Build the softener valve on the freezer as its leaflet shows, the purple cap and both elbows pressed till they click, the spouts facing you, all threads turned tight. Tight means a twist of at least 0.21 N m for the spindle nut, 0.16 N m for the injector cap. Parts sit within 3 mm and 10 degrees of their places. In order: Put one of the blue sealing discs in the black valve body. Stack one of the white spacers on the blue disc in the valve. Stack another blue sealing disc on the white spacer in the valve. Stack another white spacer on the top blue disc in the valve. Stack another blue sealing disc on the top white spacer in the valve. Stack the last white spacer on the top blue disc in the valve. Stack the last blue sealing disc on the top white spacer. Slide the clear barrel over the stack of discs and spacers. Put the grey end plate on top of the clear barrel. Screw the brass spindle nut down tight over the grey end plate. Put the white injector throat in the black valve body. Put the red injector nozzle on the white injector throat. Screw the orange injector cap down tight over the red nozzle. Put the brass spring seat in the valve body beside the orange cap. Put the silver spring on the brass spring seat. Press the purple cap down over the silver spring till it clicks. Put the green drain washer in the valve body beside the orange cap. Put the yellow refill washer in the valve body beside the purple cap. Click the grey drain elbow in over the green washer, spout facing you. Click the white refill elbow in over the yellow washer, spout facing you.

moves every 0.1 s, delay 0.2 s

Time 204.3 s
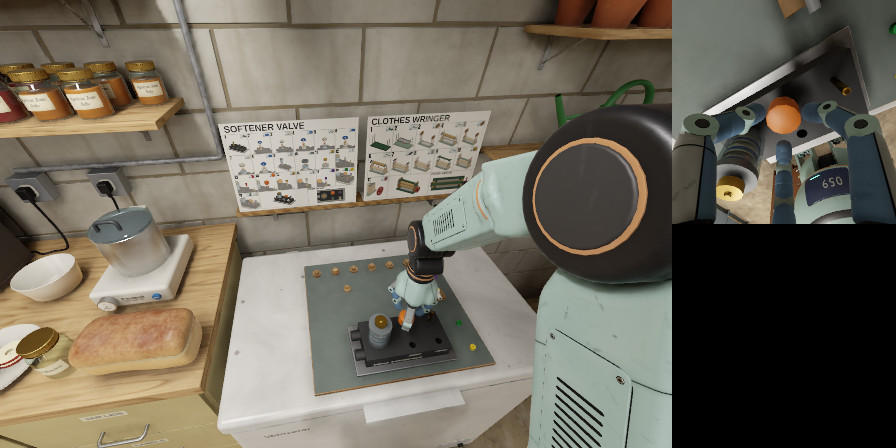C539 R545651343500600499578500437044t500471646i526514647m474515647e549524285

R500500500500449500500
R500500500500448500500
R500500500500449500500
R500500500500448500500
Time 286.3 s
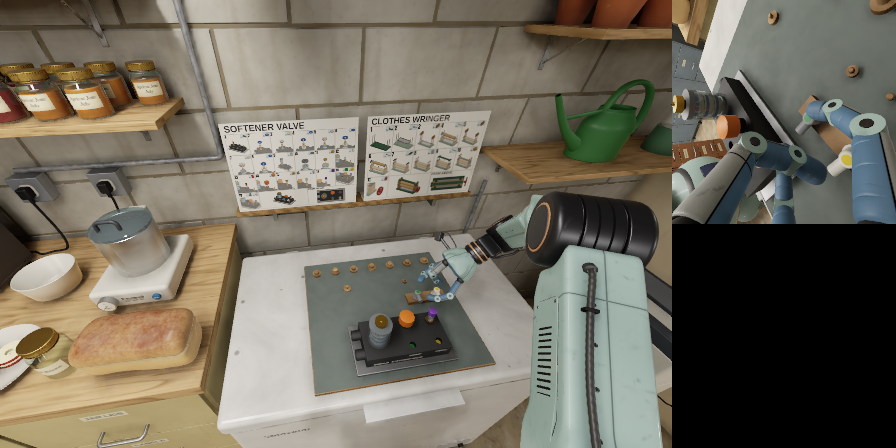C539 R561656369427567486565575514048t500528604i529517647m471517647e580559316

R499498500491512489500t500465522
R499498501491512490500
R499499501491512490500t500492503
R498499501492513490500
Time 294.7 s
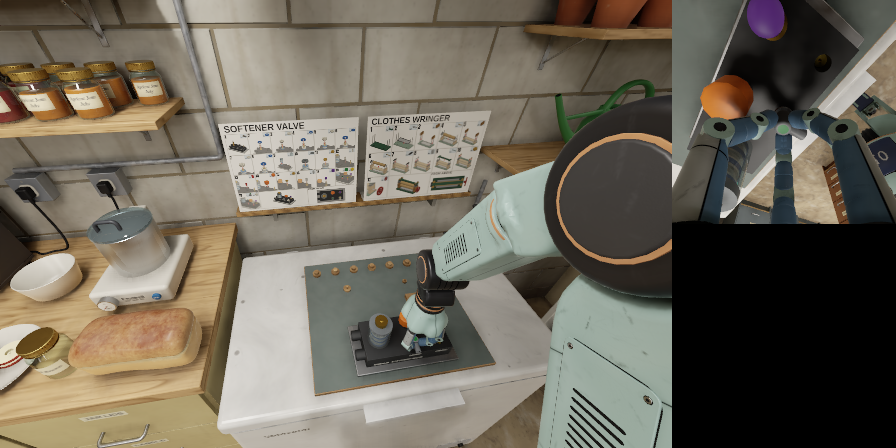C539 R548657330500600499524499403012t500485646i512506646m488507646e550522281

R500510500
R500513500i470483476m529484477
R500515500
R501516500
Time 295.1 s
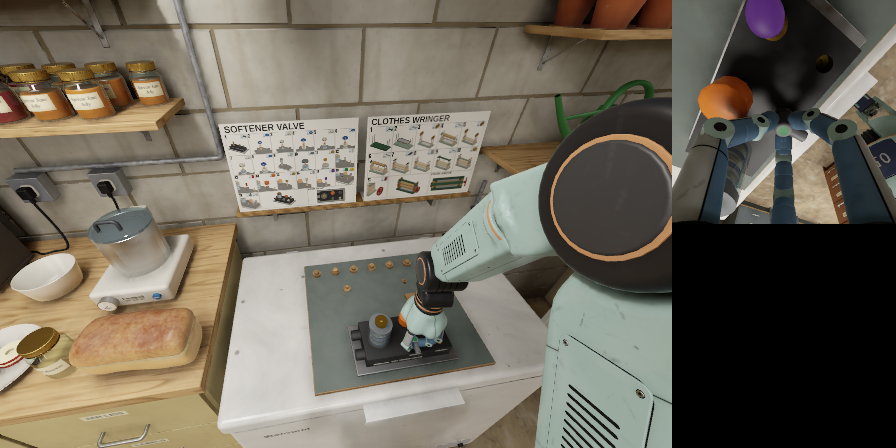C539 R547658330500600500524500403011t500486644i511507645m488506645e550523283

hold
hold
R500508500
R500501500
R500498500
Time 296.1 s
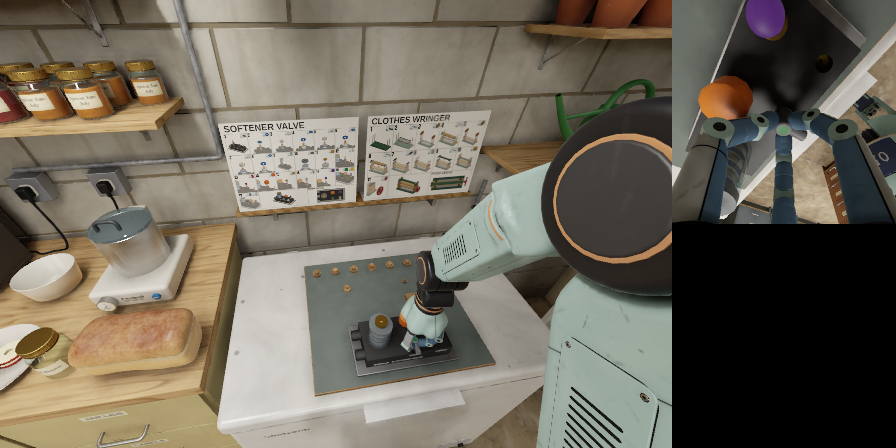C539 R548658329500600499524499403011t500486645i511506645m488507645e550523281

R500497500t500512494i484491490m516491490
Rt500501500i499500500m501500500
R500496500t500498500i502501500m498501500
R501494500t500496500i503502500m497502500
R502485501t500497499i502501499m498501499
R503478505
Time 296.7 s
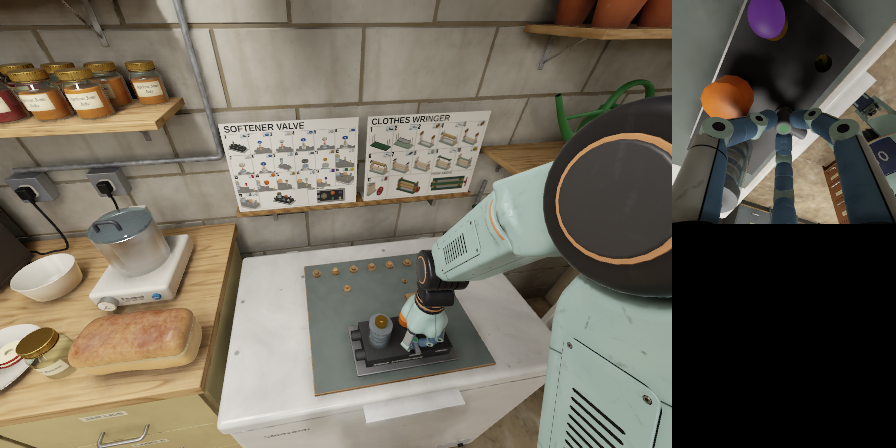C539 R548656330500600500524500403017t500483645i513508646m485508646e550522280

R510476515t500499500i504502500m498501500
R517480526499501500500t500498502m497502501
R524487537i504502501
R527495542500502500500t500498501
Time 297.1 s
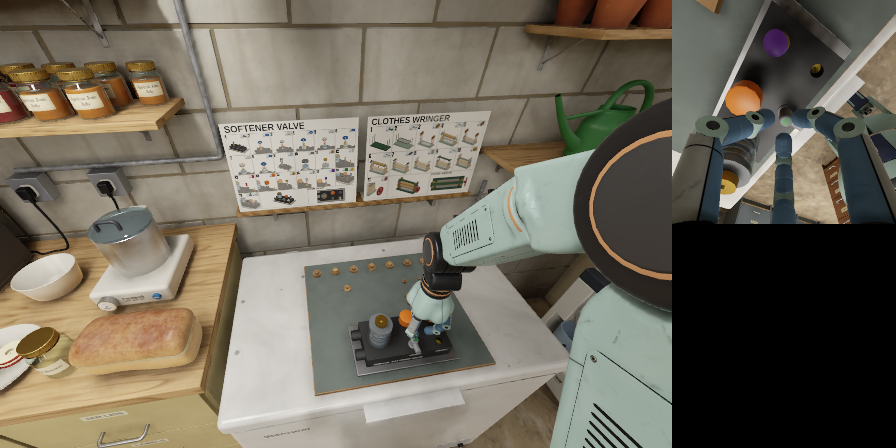C539 R552647336500600499523499403023t500480645i517510646m483509646e552520277

R528501544
R528505543
R527509542500501499500
R527512542501502500500
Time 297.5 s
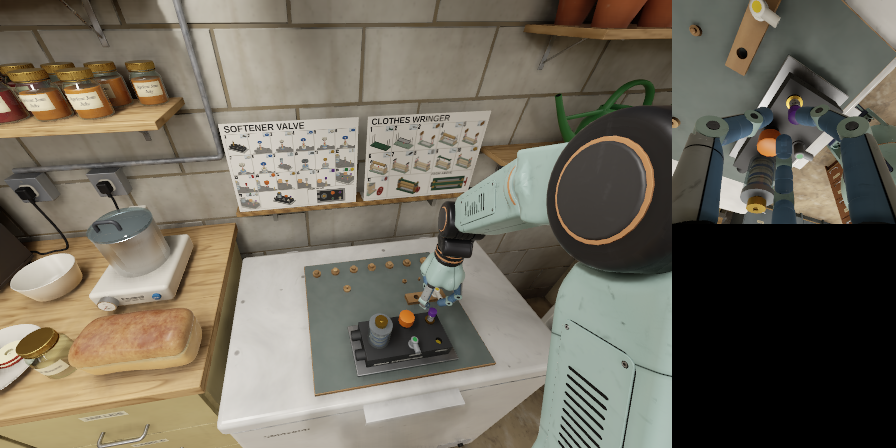C539 R563646355500600499522499402027t500479646i519511647m482510646e556527289

R525516539501502500500
R521518533
R513517521
R505514509
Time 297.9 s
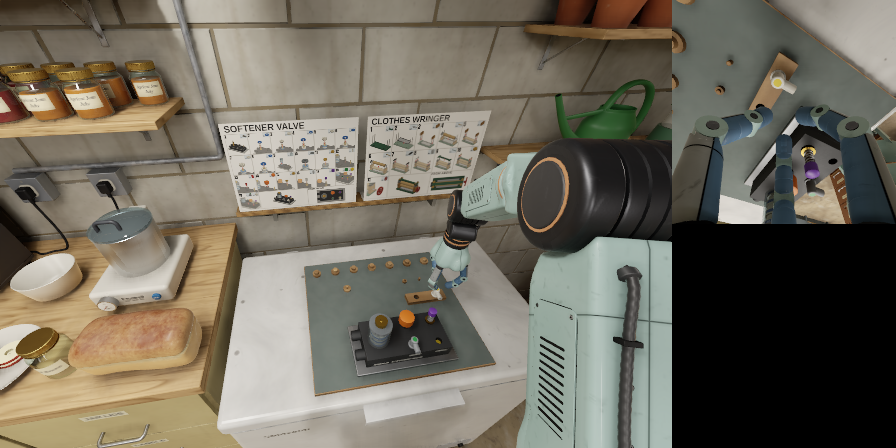C539 R573653372499600498519499402027t500478646i519511647m482510646e561538303

R501508502
hold
hold
hold
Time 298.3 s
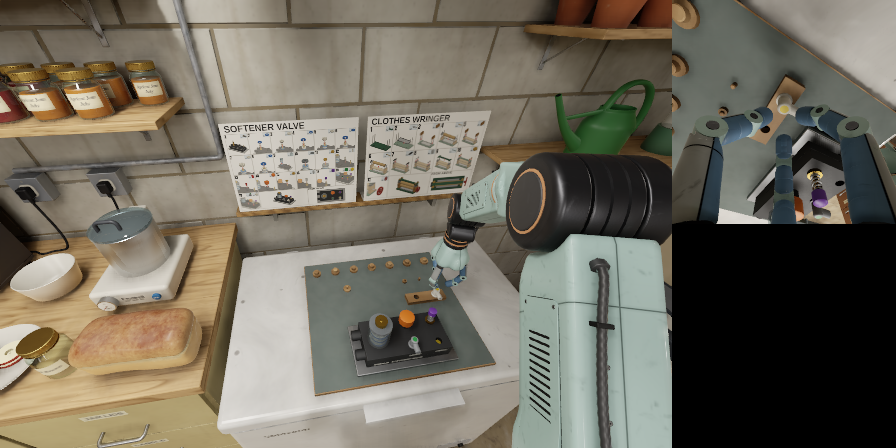C539 R574657374500600499519499402027t500478646i519511647m482510646e562541306

R500506500
R501513500
R501518500
R500520500
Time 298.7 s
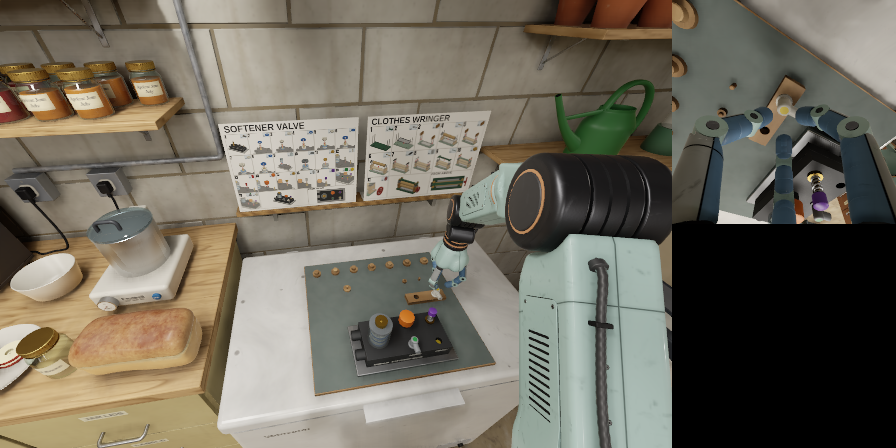C539 R575659374500600499519499402027t500478646i519511647m482510646e562542307

R500517500
R500511500
R500505500
hold
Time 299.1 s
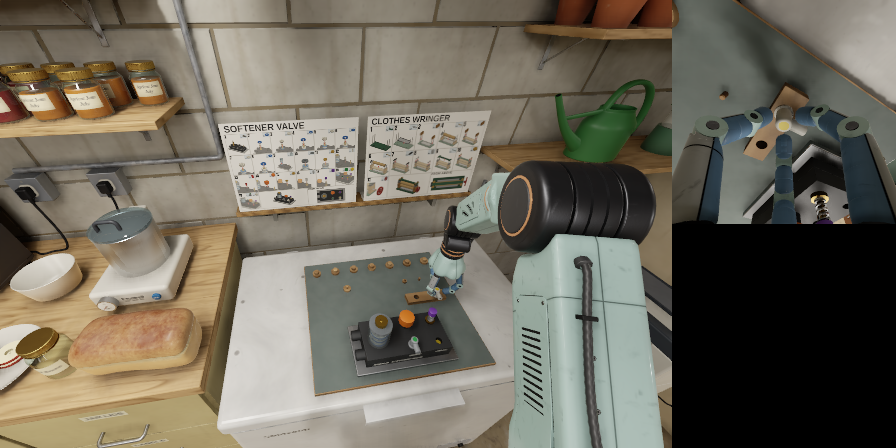C539 R575666374500600499519499402027t500478646i519511647m482510646e563546310

hold
Rt500505500i496497500m504498500
hold
Rt500505500i496497500m504498500
Rt500505500i495498500m504498500
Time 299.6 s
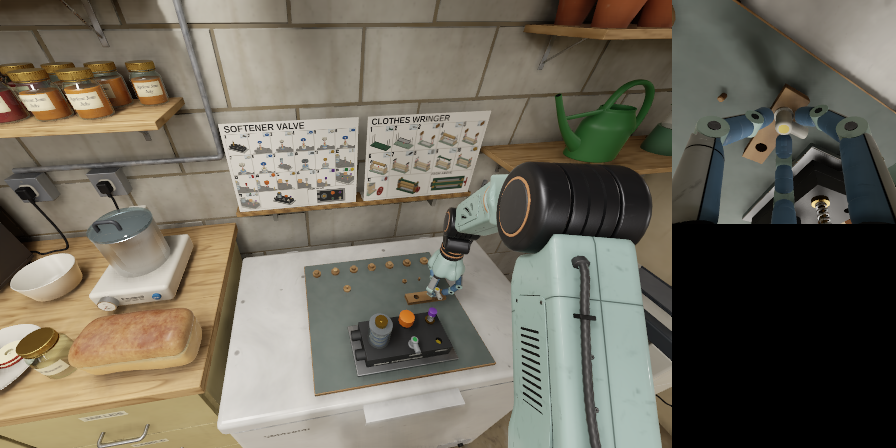C539 R575666374500600499519499402021t500482646i516509647m484509646e563546310

Rt500505500i495498500m504498500
Rt500501500i495497500m500499500
Rt500502499i496497498m504497498
Rt500505497i494496496m507496496
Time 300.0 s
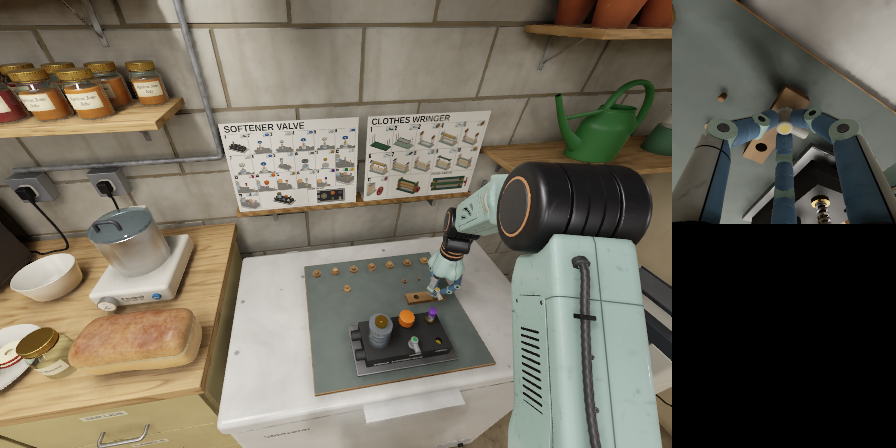C539 R575666374500600499519499402015t500485647i513508648m486508647e563546310

Rt500504498i497498497m505498497
R500497500
R500492499m504498498
R500483499i496498498
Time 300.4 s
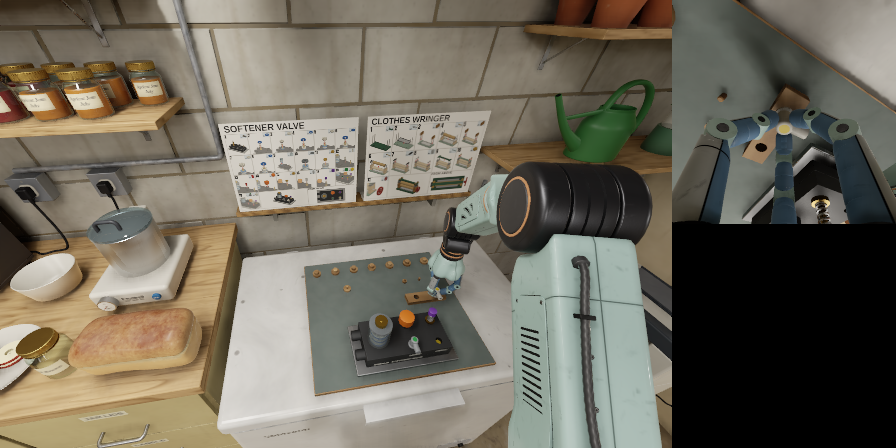C539 R575666374500600499519499402014t500486647i513507647m487508646e563546310

R499475497
R497467488
R494463478
R491465470i495497497m504497498
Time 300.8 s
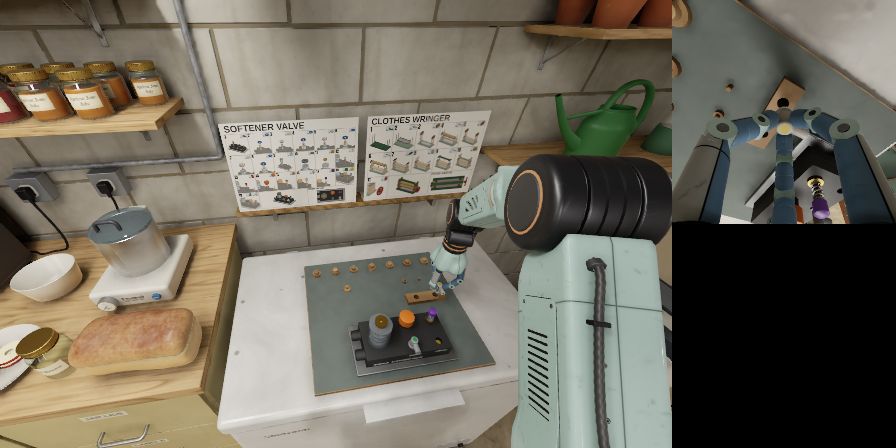C539 R574656372500600500519500402014t500486646i513507647m487508646e561539304

R489470464i494497497m505497498
R488477460t500504498m505496498
R488483456
R487491454m506496497
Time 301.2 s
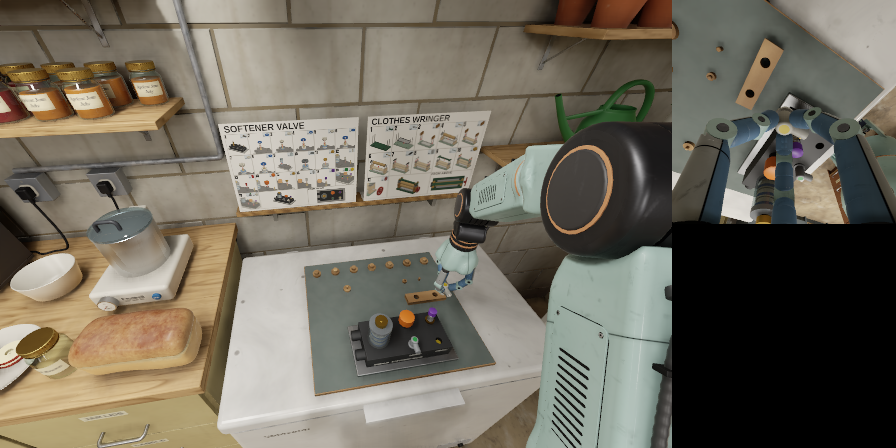C539 R570643357500600500519500402014t500486646i513507646m487508646e558527289

R487499455
R489511462
R492521471
R495526482
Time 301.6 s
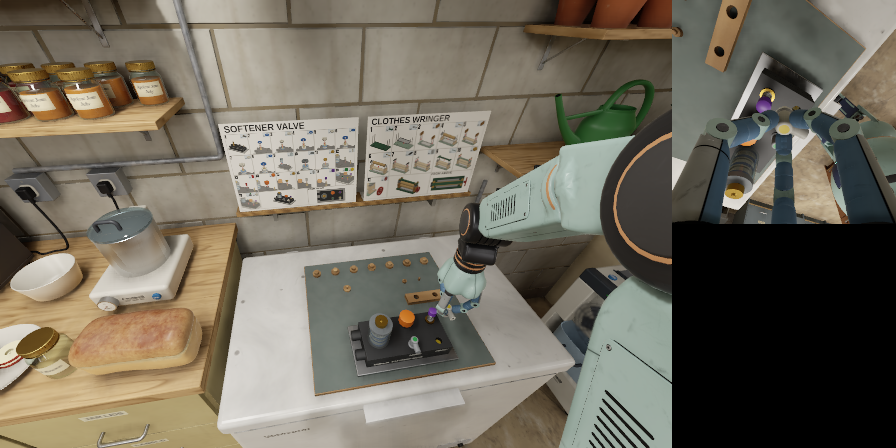C539 R565642338500600500519500402014t500486646i513507646m487508646e555520276

R497526491
R499520497
R500512500
R500505500
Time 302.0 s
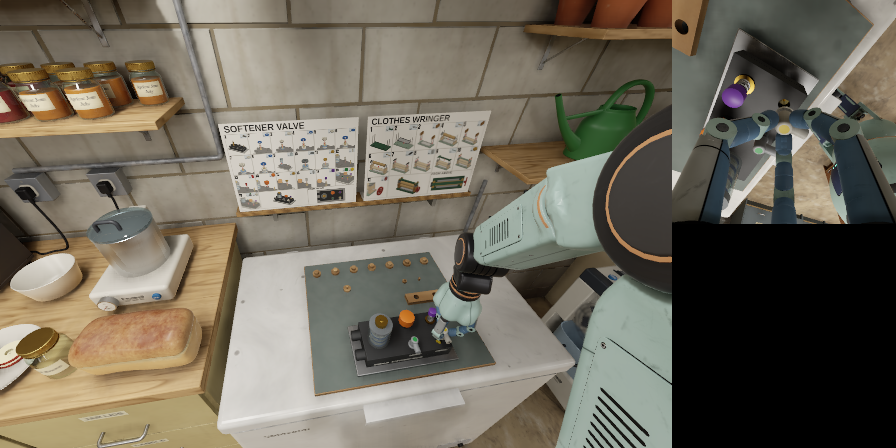C539 R564652333500600499519499402014t500486646i513507646m487508646e555522279

hold
hold
R500501500
R500502501
R500504501
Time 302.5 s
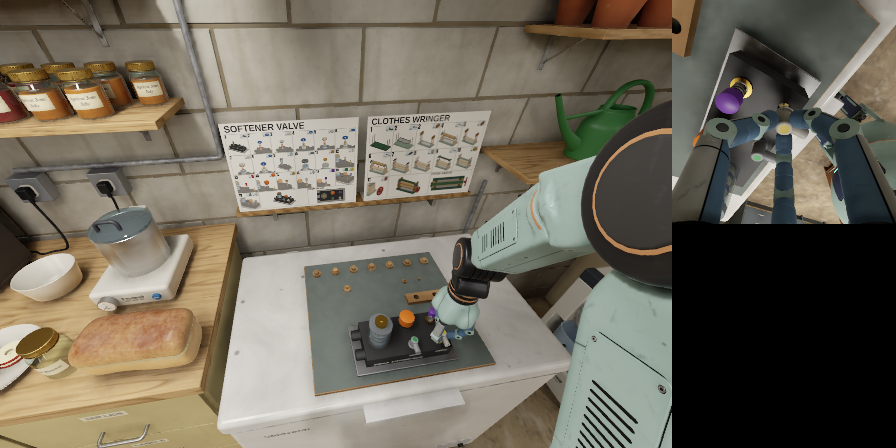C539 R564654333500600499519499402014t500486646i513507646m487508646e556522280

R500506500
R500506500
R500505500
R500503500
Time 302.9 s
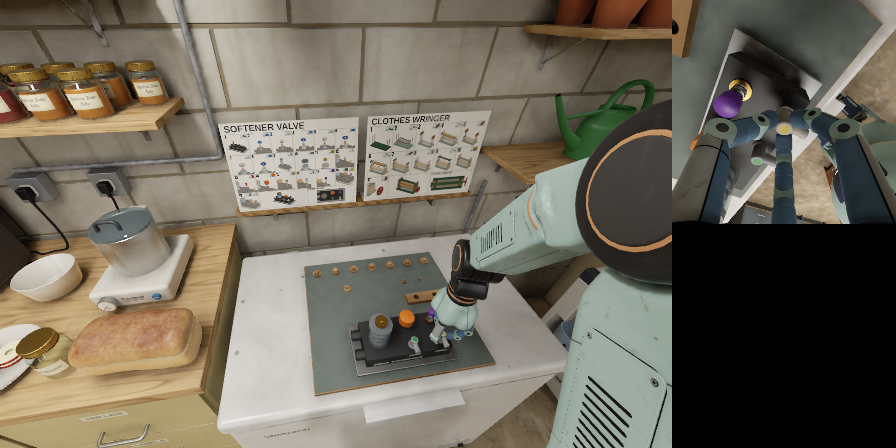C539 R564656333500600499519499402014t500486646i513507646m487508646e556523282

hold
hold
R500501500t500507497i492495496m509495496
R500502500t500515492i482489489m519490488
R500504500t500523486i473484480m528484479
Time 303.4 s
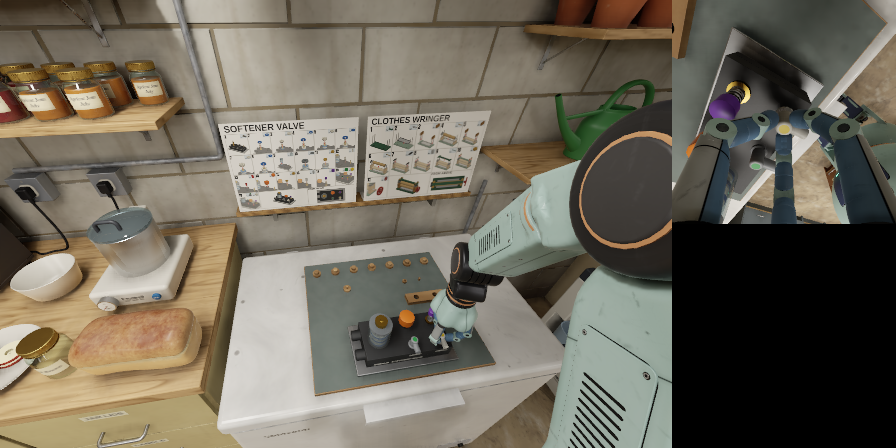C539 R564657333500600499519499402014t500486646i513507646m487508646e556523283

R500507500t500524484i470483476m530483476
R500509500
R500512499t500523486i471483478m529482478
R500514499i470483477
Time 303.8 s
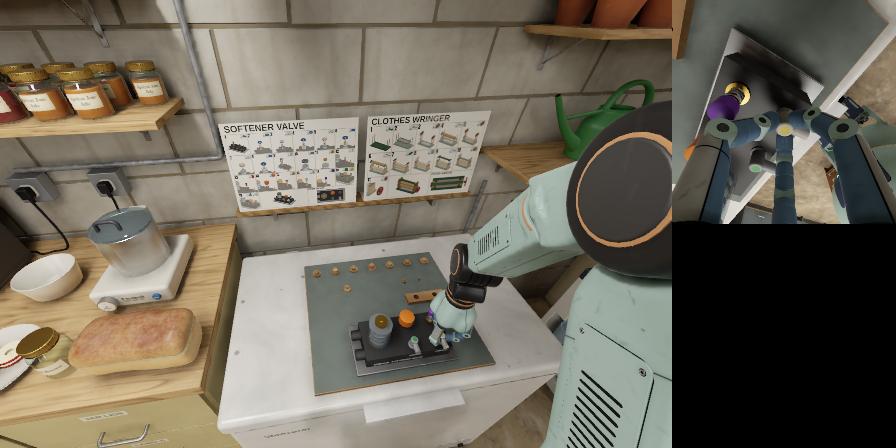C539 R564658333500600500519500402011t500488645i512506645m488508645e556524284

R500515500
hold
hold
R500507500
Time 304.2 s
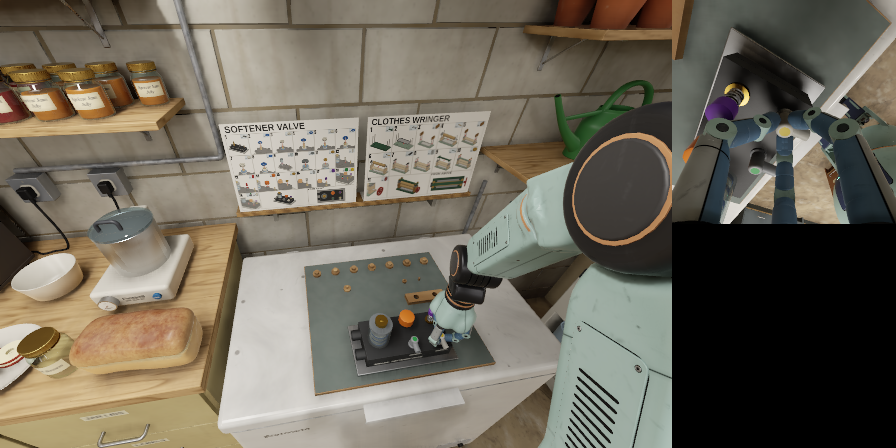C539 R564658334500600500519500402010t500488645i512506645m488508645e556524285

R500501499
R500498500
R500496500
R500496500t500521488i473485480m527484480
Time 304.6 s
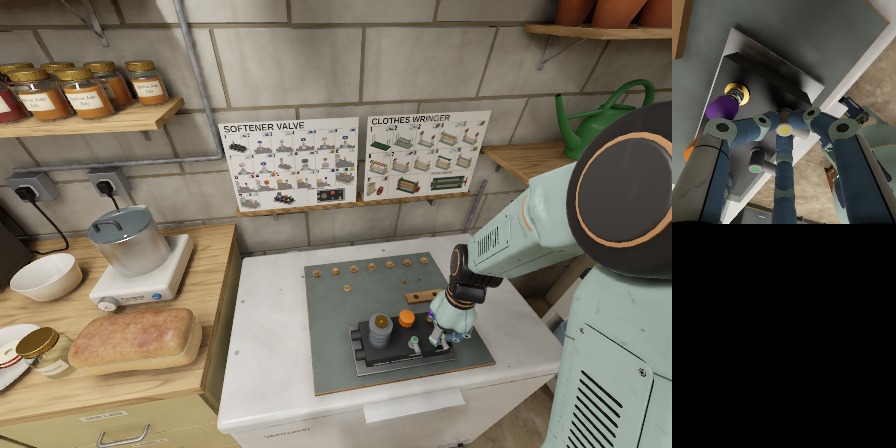C539 R564658333500600499519499402011t500487645i512506645m488507645e556524283

R500496500t500522486i471485478m528483478
Rt500524485i470484476m529483476
hold
Rt500518489i476487483m523486483
R500497500t500506497i491495496m508495496
Rt500499500i501500500m499500500
R500496500t500497500i502501500m497501500
R500494500t500495499i504502499m496502499
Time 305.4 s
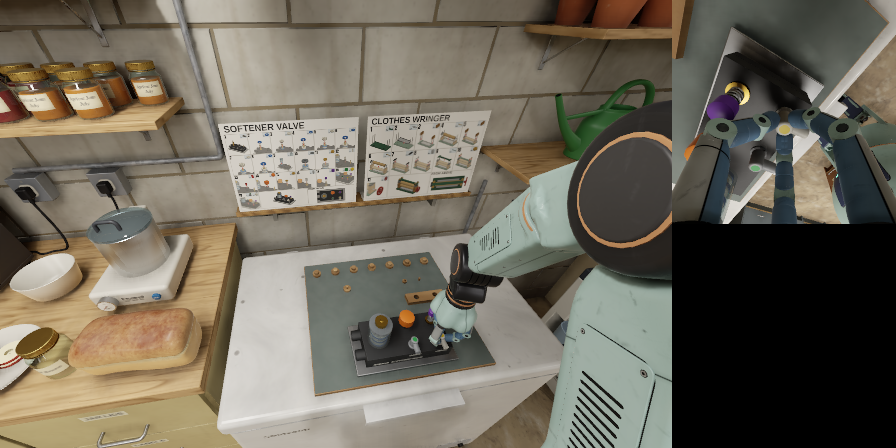C539 R564657333500600499519499402013t500486646i513506646m487508646e556523283

R500486499t500491500i507505499m493504499
R500477499t500493501i506504500m494503500
R502467497500497500500m496502501
R505459494500495500500
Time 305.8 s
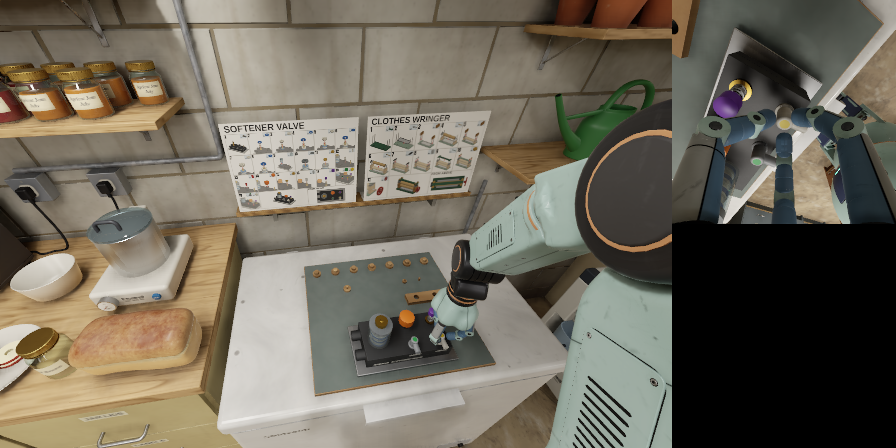C539 R564653333500600499519500402026t500479646i518510646m482511646e555521278

R508456489500493500500
R511457486499492500500
R512462484499493500500
R513468484499493500500
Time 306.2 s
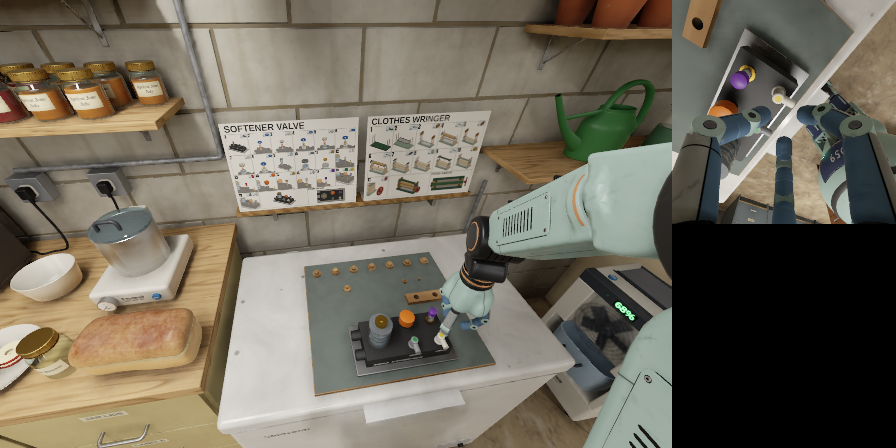C539 R567635330500600500528500404031t500477646i521511646m479512646e554515262

R510479487
R507489492500498500500
R504496496
hold
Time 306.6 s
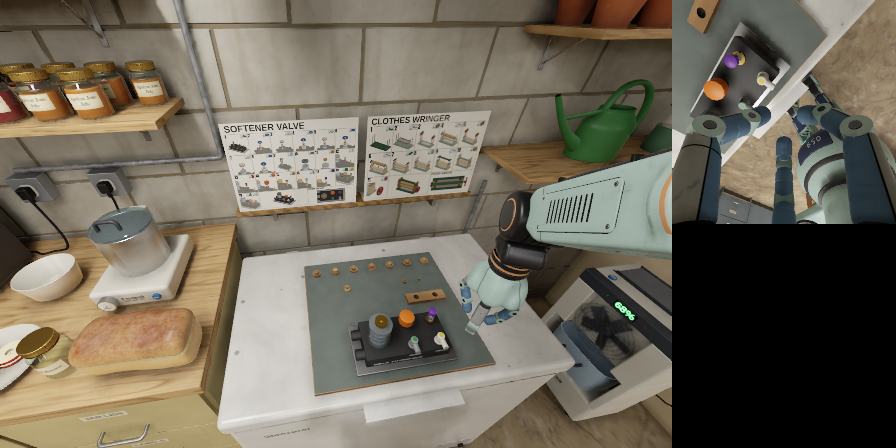C539 R572623324500600500535500406032t500477646i521511646m479512646e552514253

hold
hold
hold
hold
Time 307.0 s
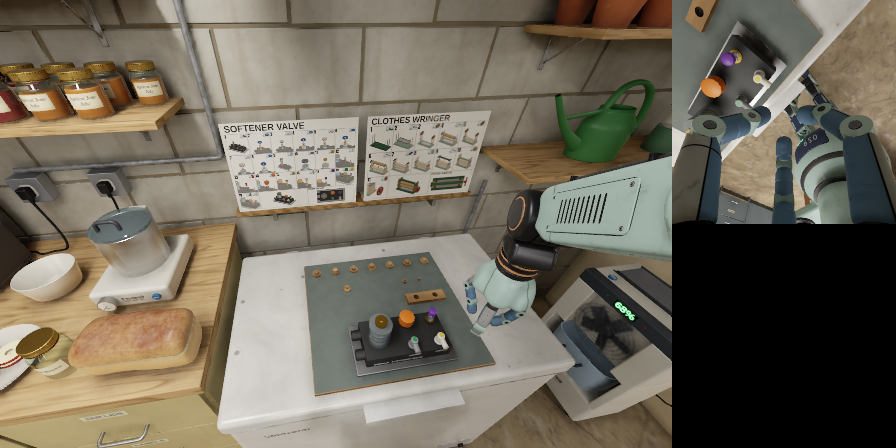C539 R572622323500600500536500407032t500477646i521511646m479512646e552513252

hold
hold
hold
hold
